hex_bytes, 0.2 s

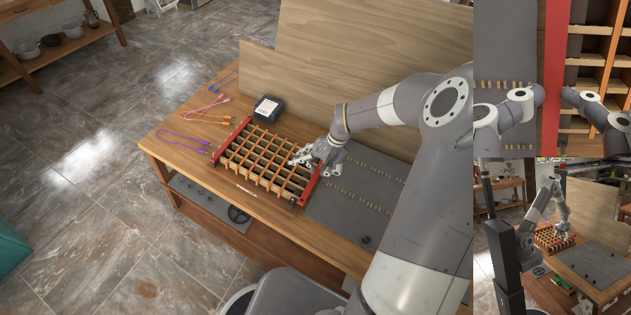R 313 740 485, -2 100 2, -84 -3 54, 16, tips 0 -20 175, 30 105 172, 0 19 177, -30 97 176. Base. Camera 871, 0 81 59, 100 0 0

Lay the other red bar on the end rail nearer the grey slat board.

80A82780B7F980C805FD3800800800800800800800800800800800800800800800
